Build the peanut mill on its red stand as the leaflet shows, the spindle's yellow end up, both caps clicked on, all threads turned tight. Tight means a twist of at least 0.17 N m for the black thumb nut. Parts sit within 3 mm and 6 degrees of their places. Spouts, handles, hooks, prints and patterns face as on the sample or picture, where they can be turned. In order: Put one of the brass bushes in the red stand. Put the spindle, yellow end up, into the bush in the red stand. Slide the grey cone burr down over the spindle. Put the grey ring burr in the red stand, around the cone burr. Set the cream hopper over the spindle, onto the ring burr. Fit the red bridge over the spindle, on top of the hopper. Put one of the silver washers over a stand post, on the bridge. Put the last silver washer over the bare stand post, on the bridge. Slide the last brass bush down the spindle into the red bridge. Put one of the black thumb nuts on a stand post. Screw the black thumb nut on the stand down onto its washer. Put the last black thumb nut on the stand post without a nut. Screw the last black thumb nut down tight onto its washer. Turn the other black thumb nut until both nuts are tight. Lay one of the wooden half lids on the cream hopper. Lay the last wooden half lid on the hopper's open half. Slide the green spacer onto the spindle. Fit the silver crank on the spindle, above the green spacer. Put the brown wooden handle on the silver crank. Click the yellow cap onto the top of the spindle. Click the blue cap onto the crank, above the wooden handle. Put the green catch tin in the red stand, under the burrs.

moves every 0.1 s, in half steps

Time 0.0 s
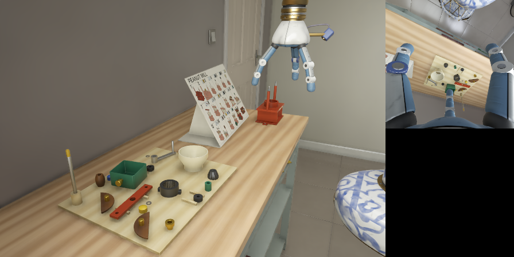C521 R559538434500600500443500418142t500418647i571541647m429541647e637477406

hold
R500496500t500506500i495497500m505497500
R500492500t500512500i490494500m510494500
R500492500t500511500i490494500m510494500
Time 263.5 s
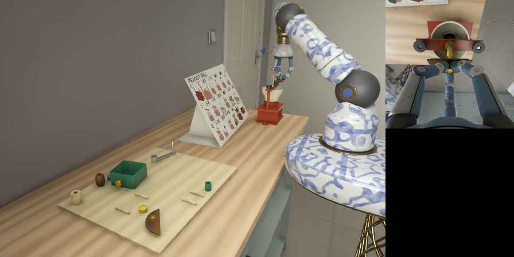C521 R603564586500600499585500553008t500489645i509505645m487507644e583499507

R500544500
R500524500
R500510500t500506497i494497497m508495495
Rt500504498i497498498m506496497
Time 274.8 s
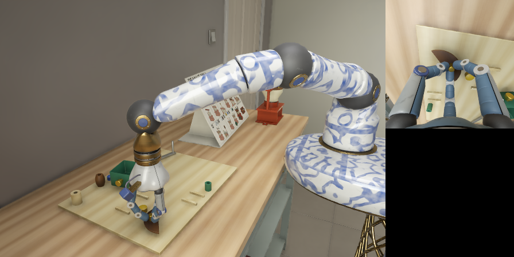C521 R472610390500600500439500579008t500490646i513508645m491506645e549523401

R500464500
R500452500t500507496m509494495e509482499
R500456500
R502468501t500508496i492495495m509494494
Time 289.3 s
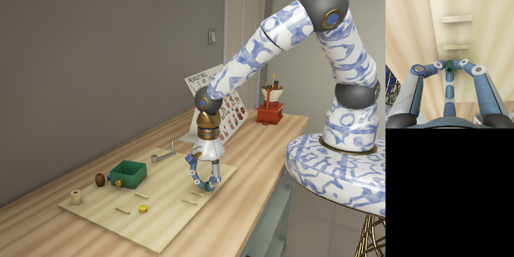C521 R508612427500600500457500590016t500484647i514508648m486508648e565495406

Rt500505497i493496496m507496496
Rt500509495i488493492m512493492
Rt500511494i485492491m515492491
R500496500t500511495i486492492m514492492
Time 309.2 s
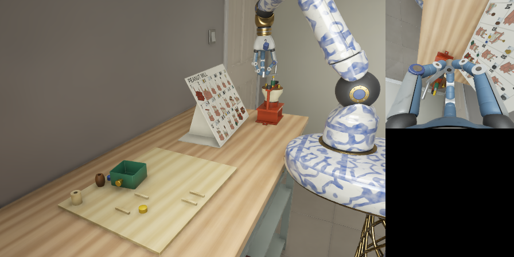C521 R576552555506600502422503562015t500483646i514505646m487509646e579476471

R561476589503498499500t499520489i479485485m524486483e499530572
R556478589503498497500e504534576
R554484590e510542583
R553488592503500497500e517546585
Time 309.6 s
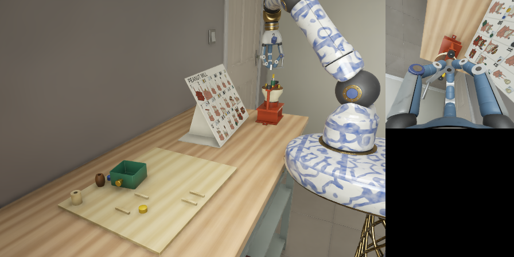C521 R587548572507600502421504561015t500483646i514505646m487509646e580484489

R546496588t499520488i479486485m523485482e525550582
R536504575e527548572
R524516551504498500500e517536547
R513528528
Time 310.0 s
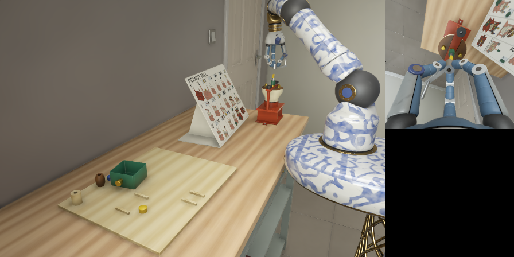C521 R596551589508600503421504561015t500483646i513505646m487508646e586495505

R503526510
R501518503t499521489i479487486m523485483
R500510500
hold
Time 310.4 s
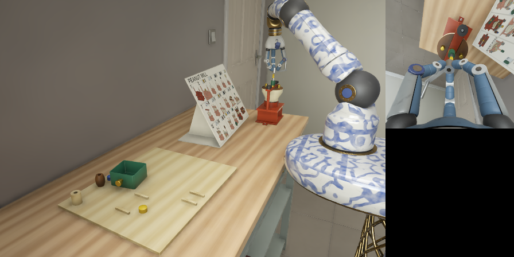C521 R596555590508600504421504561015t500483646i513505646m487508646e585496506

hold
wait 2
R498498499501502498500
R496500499501506498500
R497500497501510498500t499521488i479488486m523484483
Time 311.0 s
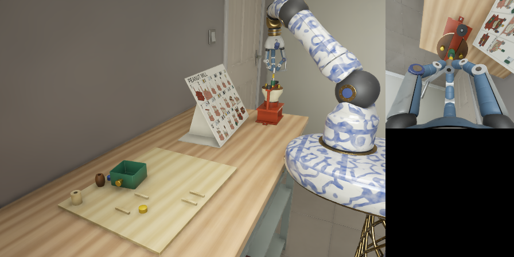C521 R595555590508600504422504562015t500483646i513505646m487508646e585496505

R497500497503512499500
R497500497503510499500
R497500497501506498500
R499502502501504498500
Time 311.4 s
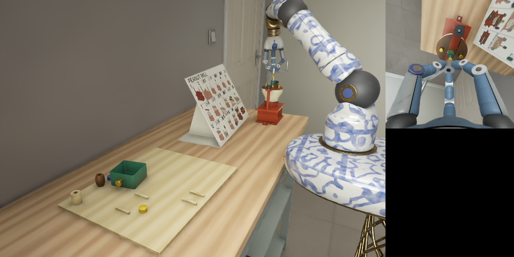C521 R595555589510599505427504568015t500483646i512506645m486507646e583496505

R500504504
R502504505
R501504503t499521488i481487487m524485482
R500508500
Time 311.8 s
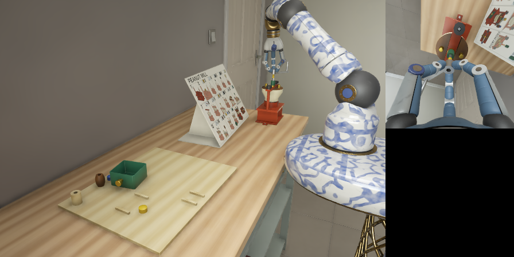C521 R595556590510599505427504568015t500483646i512506645m486507646e583497505

R501510498
R501508498
R498504499
R498502499
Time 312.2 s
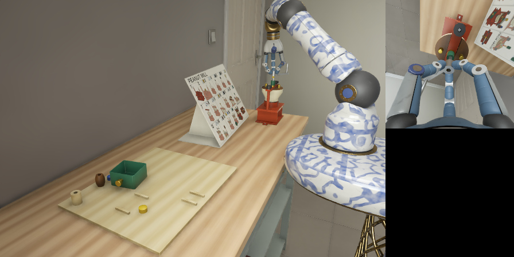C521 R595559590510599505427504568015t500483646i512506645m486507646e583497505

hold
R500498500
hold
hold
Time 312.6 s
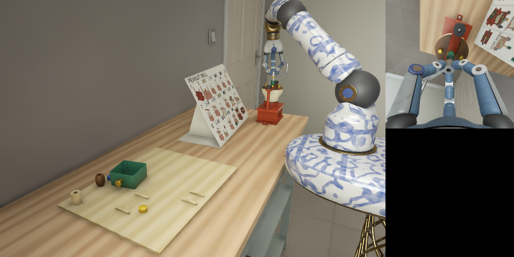C521 R595559590510599505427504568015t500483646i512506645m486507646e583497505

R501498498500494500500
R501498498500488500500
R500498500500486500500t499521488i482487488
R500498500500486500500
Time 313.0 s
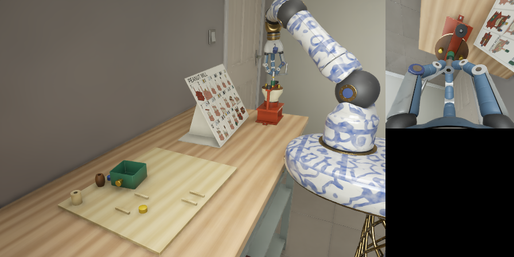C521 R595559590509599505422504563015t500483646i512506645m486507646e583496505

R501498498501480498500t499521488m525485482
R499498497501472498500t499521488
R499498497502468501500t499521488
R501498498502468501500t499522488
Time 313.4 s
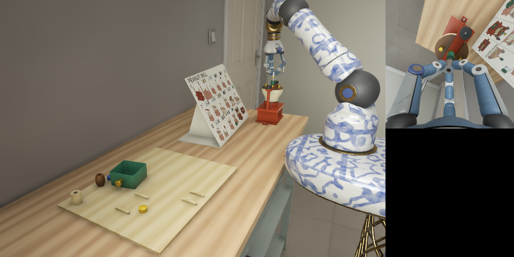C521 R595559590508599508412504547015t500483646i512506645m486507646e584494503

R501498498501468498500t499522488
R501500498501470498500t499522488
R499500497501476498500t499522488
R499498497501482498500t499522488i482487489
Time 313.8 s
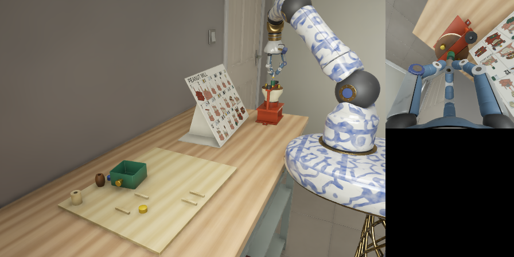C521 R595559589507599510404504527015t500483646i512506645m486507646e585492502

R499498497501486498500t499522488e495498496
R501500498500488500500t499522487
R500510500t499522487
R500520500t499522487m525485481
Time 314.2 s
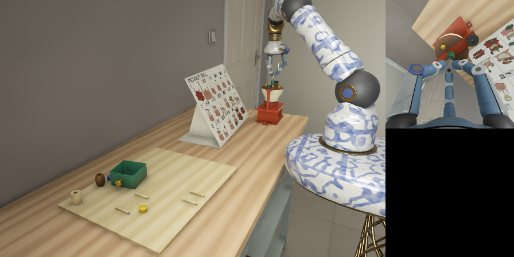C521 R595560589506599510402505518015t500483646i512506646m486507646e585492502

R500520500t499522487
R500516500t499522487
Rt499522487i483487488
Rt499522487
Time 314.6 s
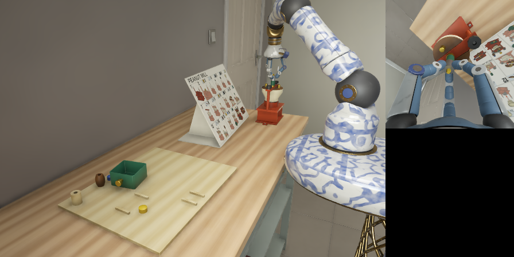C521 R595564589506599510402505518015t500483646i512506646m486507646e585493502

Rt499522487
Rt499522487
R501500498t499517491i487490492m520489487
Rt500506498i495496498m507496497
Rt500499500i501500500m499500500
Rt500499500i501500500m499500500
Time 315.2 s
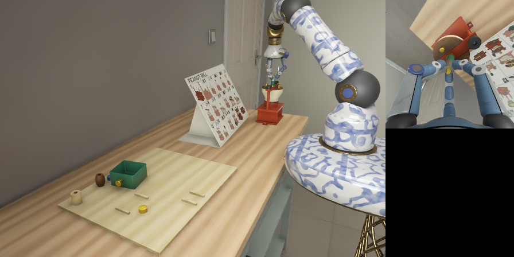C521 R595564589507599510402505518019t500481646i513507646m483508647e585492502

Rt500499499i502501499m499501499
Rt500498499
Rt500494499i506504500m496503499
Rt500492500i508505501m494505500
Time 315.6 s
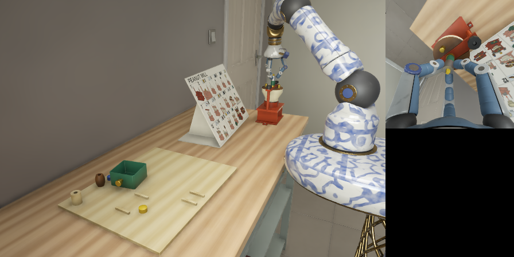C521 R595564589507599510402505518026t500477645i517509645m481510646e585492502

Rt500495501i507505501
hold
R500498500
R500492500i501501500
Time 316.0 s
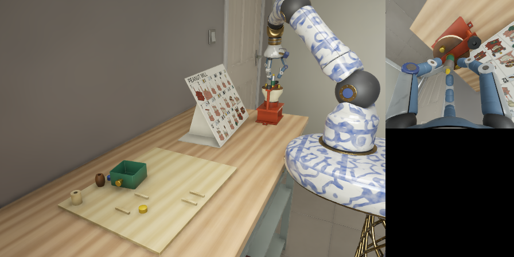C521 R595564589507599510402505518037t500474646i522513646m477513646e585492502

R500484500
R500472500
R500464500
R500468500
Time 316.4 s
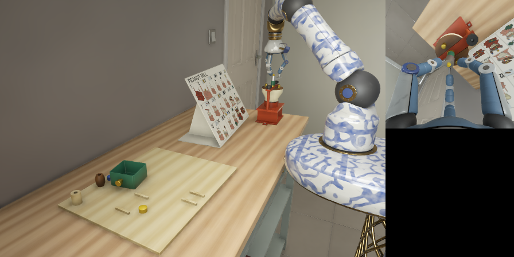C521 R595558589507599510402505519037t500474646i523513646m477513646e586491501

R500478500
R500490500
hold
hold
hold
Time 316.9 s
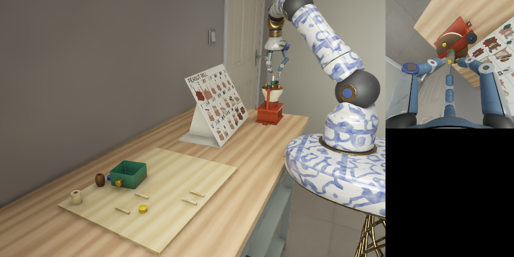C521 R595556589507599510402505519037t500474646i523513646m477513646e586491501

B500505500
B500514500
B500525500
B500534500
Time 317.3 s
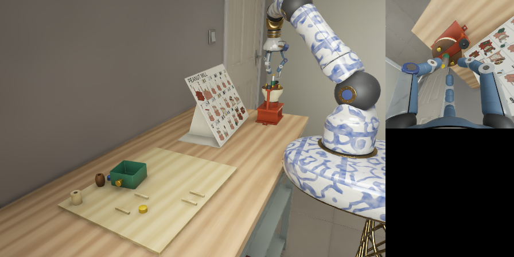C521 R591556583507599510402505518037t500474646i523513646m477513646e583491496

B500541500
B500546499
B500550499
B499552500
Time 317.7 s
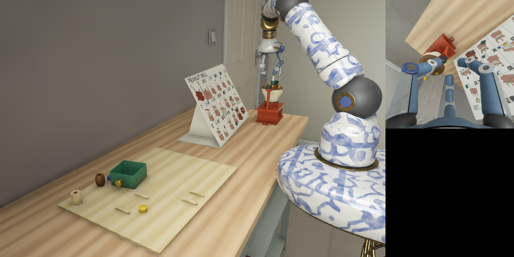C521 R581556565507599510402505519037t500474646i523513646m477513646e574491479

B499552500
B500551500
B500547500
B500542500
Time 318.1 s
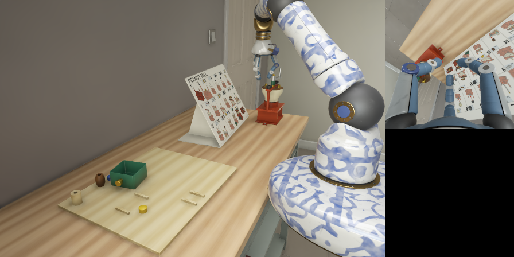C521 R570556546507599510402505519037t500474646i523513646m477513646e563491460

B500534500
B500526500
B500516499
B500507500
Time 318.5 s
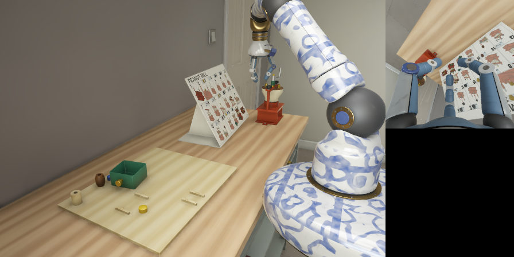C521 R566556537507599510402505519037t500474646i523513646m477513646e557491449

hold
hold
hold
hold
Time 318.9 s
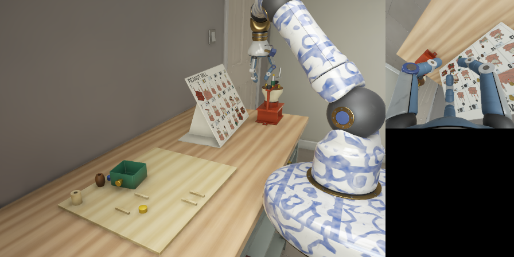C521 R566556537507599510402505519037t500474646i523513646m477513646e557491449

hold
hold
R492500493t500497500i503501500m498501500
R481504487
R465506474499502502500
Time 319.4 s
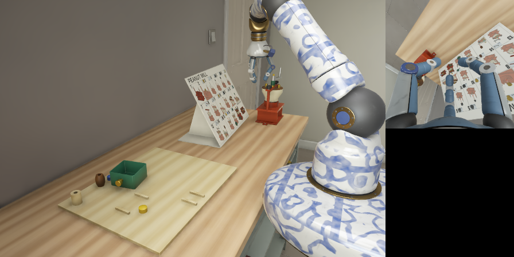C521 R564556536507599510402505519041t500471646i524514646m475514646e556490448

R448510461499504502500
R433512450499506502500
R419514442499506504500
R416516439497506503500
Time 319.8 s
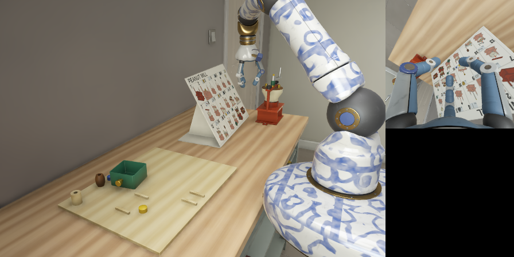C521 R549559525505599510403503523042t500471646i525514646m475514646e550486438

R415516436497504503500e467488451
R415518436499504504500
R413518436499506504500
R414518438497506503500
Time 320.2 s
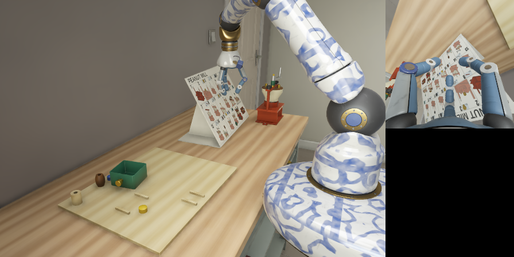C521 R530563511503600509404501527042t500471646i525514646m475514646e544483427

R416518439497506503500
R412518437497506503500
R415518436497506503500e473506464
R414518438e471510464
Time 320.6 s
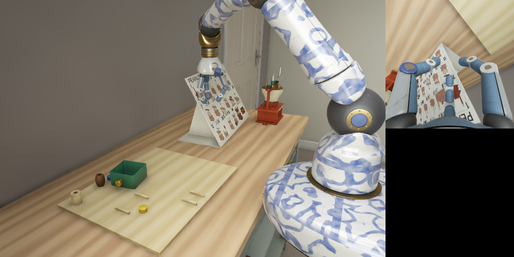C521 R511567497502600507405499531042t500471646i525514646m475514646e538483419

R414518438499504504500e472510466
R414520438499506504500
R416520439499506504500
R416520439497506503500
